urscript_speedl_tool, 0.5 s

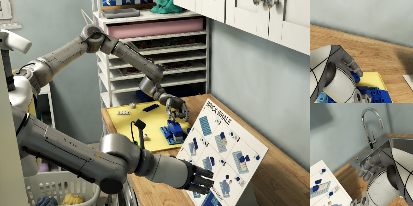R 87 551 901, 53 57 63, 76 0 -64, 49, tips 13 18 134, 25 83 135, 7 84 136, -11 84 131. L 82 721 1641, 12 55 -83, -96 -14 -24, 25, tips 14 -23 133, 16 -80 136, 7 -47 80, -11 -43 71. Base. Camera 796, -1 36 93, 100 4 0

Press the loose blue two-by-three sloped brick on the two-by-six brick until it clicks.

speedl(in_tool([0.001, 0.002, 0.004, 0.00, 0.00, 0.00]), a=5) # right
rq_move(134) # right
set_thumb([0.000, 0.000, 0.000]) # right
set_index([0.000, 0.000, 0.000]) # right
set_middle([0.000, 0.000, 0.000]) # right
set_ring([0.000, 0.000, 0.000]) # right
speedl(in_tool([0.031, 0.000, -0.024, 0.00, -0.01, -0.01]), a=5) # left
rq_move(188) # left
set_thumb([0.000, 0.002, 0.002]) # left
set_index([0.000, 0.000, 0.000]) # left
set_middle([0.000, 0.000, 0.000]) # left
set_ring([0.000, 0.000, 0.000]) # left
set_base([0.000, 0.000, 0.000])
